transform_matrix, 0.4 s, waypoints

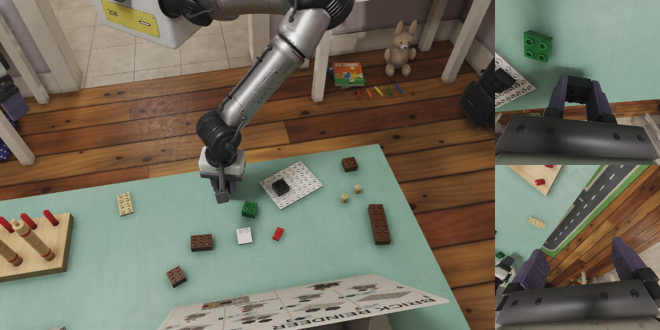R 542 94 294, 0 0 -100, 0 -100 0, 94. L 357 489 57, 1 -1 -100, 40 -92 1, 30. Base. Camera 775 846 805, -51 -36 -78, -52 85 -5
right matrix: 1.000 0.000 0.000 0.542 0.000 -1.000 0.001 0.094 0.000 -0.001 -1.000 0.294; gripper: 0.094
left matrix: 0.918 0.395 0.007 0.357 0.396 -0.918 -0.009 0.489 0.003 0.011 -1.000 0.057; gripper: 0.030
base: 0.000 0.000 0.000

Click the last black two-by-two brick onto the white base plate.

right matrix: 1.000 0.000 0.000 0.542 0.000 -1.000 0.000 0.094 0.000 0.000 -1.000 0.294
left matrix: 0.619 0.785 0.000 0.258 0.785 -0.619 -0.001 0.586 -0.001 0.001 -1.000 0.074; gripper: 0.001
